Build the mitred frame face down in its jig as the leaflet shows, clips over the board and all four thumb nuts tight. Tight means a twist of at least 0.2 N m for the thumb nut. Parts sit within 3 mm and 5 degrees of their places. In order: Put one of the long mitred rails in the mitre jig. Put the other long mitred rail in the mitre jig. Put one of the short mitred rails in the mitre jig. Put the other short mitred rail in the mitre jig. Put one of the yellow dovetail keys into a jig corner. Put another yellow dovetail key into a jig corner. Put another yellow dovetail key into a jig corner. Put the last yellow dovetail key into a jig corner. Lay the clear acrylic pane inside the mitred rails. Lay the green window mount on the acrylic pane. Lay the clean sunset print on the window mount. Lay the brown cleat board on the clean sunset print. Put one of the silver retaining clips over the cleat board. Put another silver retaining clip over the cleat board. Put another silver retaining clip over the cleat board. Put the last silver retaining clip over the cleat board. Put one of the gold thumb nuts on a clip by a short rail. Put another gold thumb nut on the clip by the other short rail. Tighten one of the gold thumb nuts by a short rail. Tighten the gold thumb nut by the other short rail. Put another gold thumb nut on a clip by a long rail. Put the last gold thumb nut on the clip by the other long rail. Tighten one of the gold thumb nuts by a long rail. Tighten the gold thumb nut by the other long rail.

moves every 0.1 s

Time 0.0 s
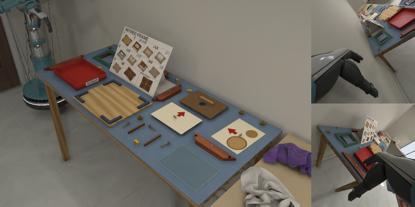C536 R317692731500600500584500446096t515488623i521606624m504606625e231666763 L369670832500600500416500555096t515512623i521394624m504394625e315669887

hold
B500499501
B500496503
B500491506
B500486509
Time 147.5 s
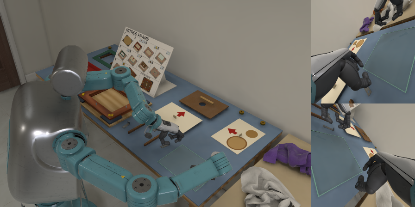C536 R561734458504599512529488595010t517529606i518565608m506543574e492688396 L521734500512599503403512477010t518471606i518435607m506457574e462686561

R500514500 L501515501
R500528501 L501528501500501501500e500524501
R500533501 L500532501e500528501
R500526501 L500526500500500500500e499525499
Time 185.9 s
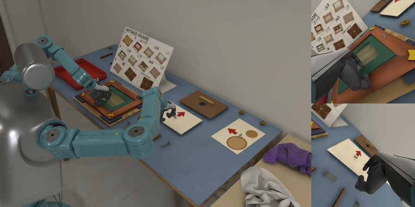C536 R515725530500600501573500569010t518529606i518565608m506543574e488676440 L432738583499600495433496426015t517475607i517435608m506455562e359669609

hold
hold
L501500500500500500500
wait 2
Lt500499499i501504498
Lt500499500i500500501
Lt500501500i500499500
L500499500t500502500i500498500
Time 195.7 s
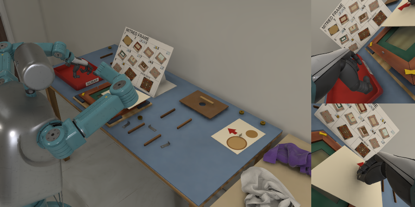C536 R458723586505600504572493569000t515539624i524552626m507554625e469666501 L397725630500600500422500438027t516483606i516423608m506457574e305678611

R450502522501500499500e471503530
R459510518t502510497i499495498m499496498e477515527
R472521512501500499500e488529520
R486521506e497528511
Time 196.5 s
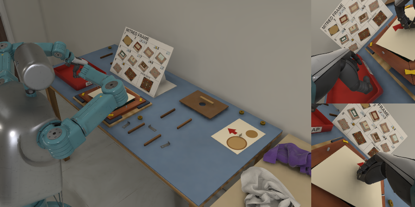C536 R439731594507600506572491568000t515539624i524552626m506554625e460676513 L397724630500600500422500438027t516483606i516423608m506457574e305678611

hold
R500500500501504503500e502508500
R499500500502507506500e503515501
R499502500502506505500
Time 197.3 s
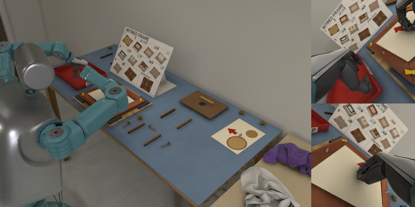C536 R439733594502600508577494563000t515539624i524552626m506554625e461684514 L397724630500600500422500438027t516483606i516423608m506457574e305678611

R503503500
R504502500
R503502500
R501502500500500499500
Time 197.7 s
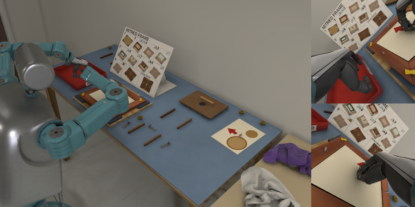C536 R440734594502600508577494563000t515539624i524552626m506554625e462685513 L397724630500600500422500438027t516483606i516423608m506457574e305678611

R500503500500500498500
R499504500501500497500
R498503500
R499502500
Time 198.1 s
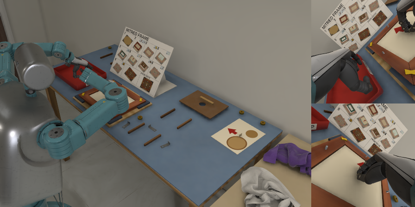C536 R440735594505599509577491563000t515539624i524552626m506554625e461685514 L397724630500600500422500438027t516483606i516423608m506457574e305678611

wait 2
Rt501505498i499497499m500498499
R500500500t500499500i500499500m500499500
Ri500501500m500501500
Rt500498500i500502500m500502500
Rt500498500i500503500m500503500
Rt500497500i500503500m500503500
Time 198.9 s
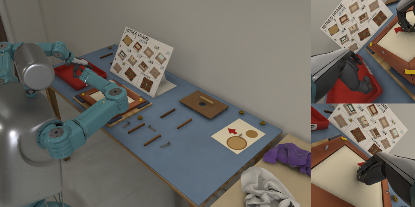C536 R440735594505600509577491563004t515537624i524555626m506556625e461685514 L397724630500600500422500438027t516483606i516423608m506457574e305678611

Rt500492500i500509500m500506500
Rt500491500
Rt500491500i500506500m500504500
hold
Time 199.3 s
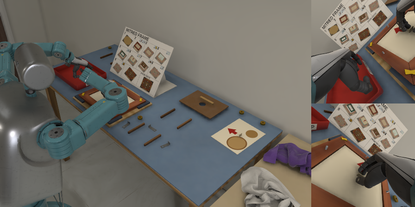C536 R440735594505599509577491563018t515529624i524563626m506562625e461685514 L397724630500600500422500438027t516483606i516423608m506457574e305678611

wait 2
R500500500t500498501
R500499500t500499501
R500495500
R500489500t500501500
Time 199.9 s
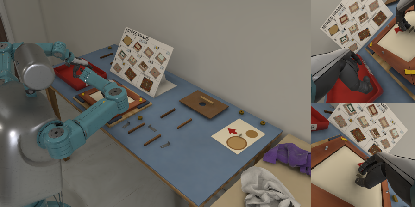C536 R440734594505600509577491563021t515527625i524563626m506562625e461685514 L397724630500600500422500438027t516483606i516423608m506457574e305678611

R507483494500501500500t500497500i500505500m500506501
R520480484499502500500t500498500
R534483473499502500500m500505500
R544490464499503501500e535493463
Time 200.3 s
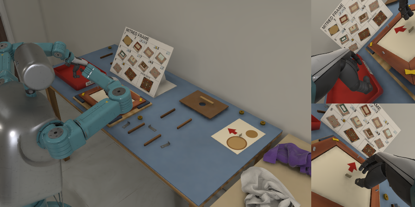C536 R447727588505600508578491561027t515525625i524568626m506568626e467681508 L397724630500600500422500438027t516483606i516423608m506457574e305678611

R549497459499504501500e536495456
R550500457498504501500e533498453
R550499457498504501500e529501452
R551500458498504501500e525502451
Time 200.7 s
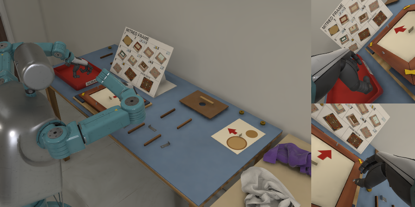C536 R468726570504600506582493557028t515525625i524568626m506568625e482680488 L397724630500600500422500438027t516483606i516423608m506457574e305678611

R551499458499504501500e521502449
R551499458499504500500e517502447
R551499457499504500500e512502449
R550500458498504501500e508503451
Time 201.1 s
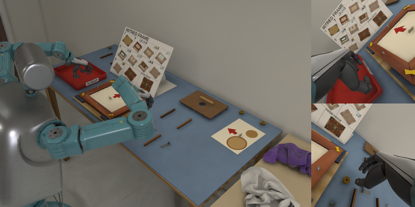C536 R489726552503600505585494553028t515525625i524568626m506568625e489681467 L397724630500600500422500438027t516483606i516423608m506457574e305678611

R550500458498504501500e505505452
R551499458499504501500e502504455
R551499457499504501500e499504458
R551499457499504501500e497504463
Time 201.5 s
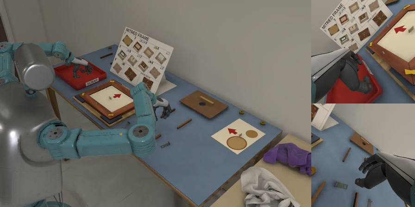C536 R510726535502600503588497548028t515525625i524568626m506568625e490683448 L397725630500600500422500438027t516483606i516423608m506457574e305678611

R550499457499504500500e495503466
R550500458499504500500e495502473
R551500458499504500500
R551500457499504501500
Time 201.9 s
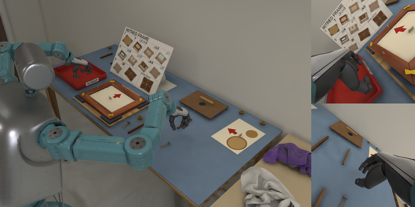C536 R531726517501600502590498543028t515525625i524568626m506568625e488684435 L397724630500600500422500438027t516483606i516423608m506457574e305678611

R551499458499504501500
R549499458499504500500
R542500464499504500500
R532500472499503500500
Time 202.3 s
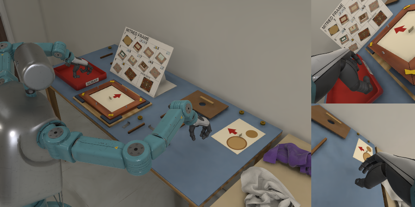C536 R551725500499600500593500538028t515525625i524568626m506568625e487686431 L397724630500600500422500438027t516483606i516423608m506457574e305678611

R520499484e501497502
hold
R502500499500501499500
hold
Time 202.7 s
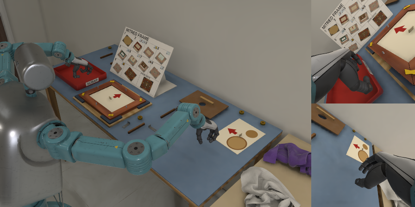C536 R556725496500600500593500537028t515525625i524568626m506568625e487685431 L397724630500600500422500438027t516483606i516423608m506457574e305678611

hold
B501500501
B507497509
B517492524
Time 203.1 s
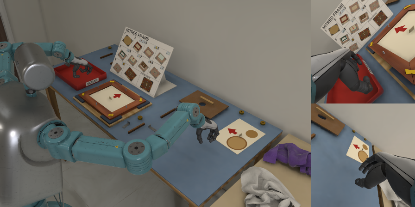C536 R557725498500600500593500537028t515525625i524568626m506568625e488685433 L396724630500600500422500437027t516483606i516423608m506457574e305678611

B529486540
B540482553
B547480563
B549479567
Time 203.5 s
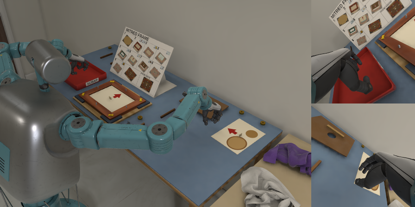C536 R568725535500600500586500551028t515525625i524568626m506568625e510685461 L389724642500600500433500426027t516483606i516423608m506457574e301678609

B548479566
B544480561
B537483551
B527488537
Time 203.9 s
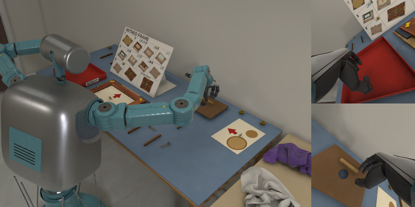C536 R573726583500600499575501566028t515525625i524568626m506568625e529685498 L378725655500600500447500415027t516483606i516423608m506457574e297678605

B515493521
hold
hold
hold
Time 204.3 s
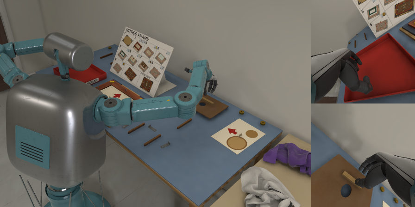C536 R572725592500600500573500568028t515525625i524568626m506568625e532685506 L375724656500600500451500413027t516483606i516423608m506457574e296678605

hold
hold
hold
R499513499
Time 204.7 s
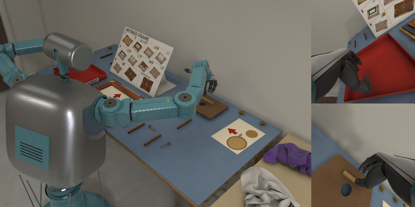C536 R572725592500600500573500568028t515525625i524568626m506568625e532685506 L375724656500600500451500413027t516483606i516423608m506457574e296678604

R498526498t500505500i500496500m500497500
R498531498t500510500i500490500m500492500
R498524499t500507500i500493500m500489500
R499514500t500506500i500493500m500495500
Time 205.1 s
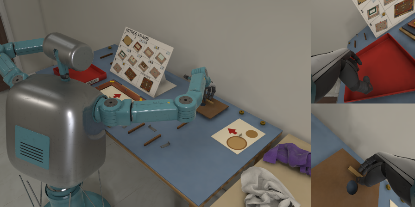C536 R572736591500600500573500568014t515532625i524561626m506561625e533689504 L375724656500600500451500413027t516483606i516423608m506457574e296678605

R500505500t500505500i500498500m500495500
Rt501508497i499495498m500497498
Rt502516494i498491496m499494496
Rt502522491i497488496m499491495
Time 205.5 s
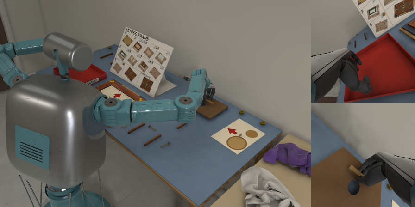C536 R572737591500600500573500568009t515535624i524558626m506559625e533689504 L375724656500600500451500413027t516483606i516423608m506457574e296678605

Ri498489496
Rm500491496
Ri498489496
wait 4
R500500499
hold
hold
hold
R500498500
R500495500
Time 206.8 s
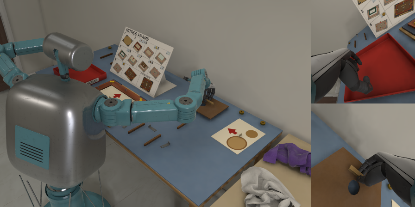C536 R572737591500600500573500568009t515535624i524558625m507559625e533689504 L375724657500600500451500413027t516483606i516423608m506457574e296678605

R500489500
R499483500
R499469500
R500456500
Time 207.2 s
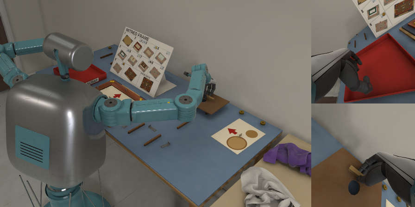C536 R572727591500600500573500568009t515535624i524558625m507559625e533687504 L375724657500600500451500413027t516483606i516423608m506457574e296678605

R500446500e498481506
R500443500
R499441501
R500442500
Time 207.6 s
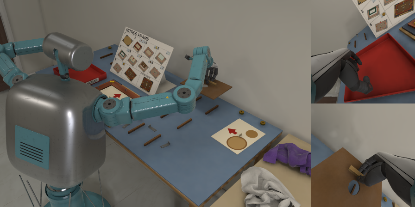C536 R572704591500600500573500568009t515535624i524558625m507559625e532679508 L375724657500600500451500413027t516483606i516423608m506457574e296678604

R499442500
R498442500
R492443501e488470517
R483447501
